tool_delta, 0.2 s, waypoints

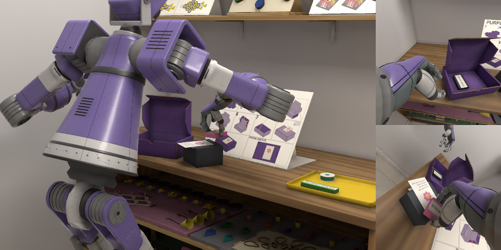R 96 402 1897, 16 97 18, -73 0 68, 46, tips 15 15 125, 24 76 126, 7 76 125, -10 43 56. L -283 391 2082, 54 82 -21, -36 0 -93, 31, tips 15 -24 125, 24 -70 126, 6 -70 125, -10 -40 66. Base. Camera 524, 0 19 98, 100 0 0

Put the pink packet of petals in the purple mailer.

R500555499496500482485t501518498i500491499m500491498r500500500 L500500500500500500500t500500500i500499500r500500500 B500500500
